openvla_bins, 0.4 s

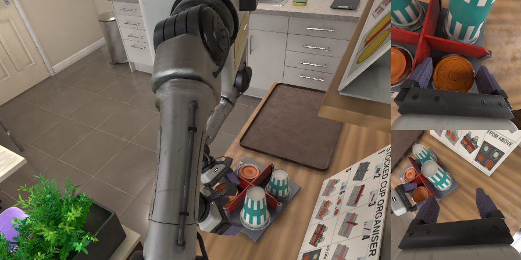R 90 230 772, 75 33 57, 30 60 -74, 78. L 113 216 1025, 61 79 3, -67 54 -51, 91. Base. Camera 896, -11 -75 -65

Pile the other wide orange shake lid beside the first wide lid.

128 128 128 128 128 128 212 128 134 133 128 127 127 255 128 128 128
